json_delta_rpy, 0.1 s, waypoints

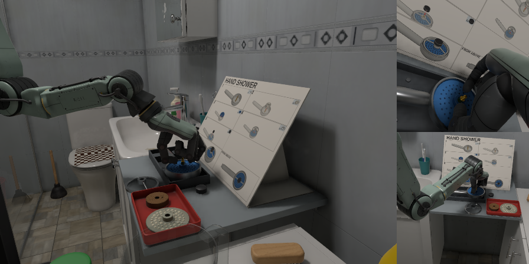R 666 13 48, 5 1 -100, 98 19 5, 15, tips 23 32 128, 23 77 130, 8 54 77, -14 51 68. Base. Camera 826 -662 342, -16 95 -28, 99 16 -2

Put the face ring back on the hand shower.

{"arm": {"position": {"x": 0.0, "y": 0.0, "z": 42.0}, "rotation": {"roll": 0.0, "pitch": 0.1, "yaw": -0.5}, "thumb": {"thumb_x": -1.0, "thumb_y": 0.2, "thumb_z": 0.0}, "index": {"index_x": -0.5, "index_y": 2.6, "index_z": 0.0}, "middle": {"middle_x": 0.0, "middle_y": -1.4, "middle_z": 10.7}, "ring": {"ring_x": 0.6, "ring_y": -2.9, "ring_z": 11.1}}, "base": {"forward": -0.5, "left": 0.0, "turn_left": 0.0}}
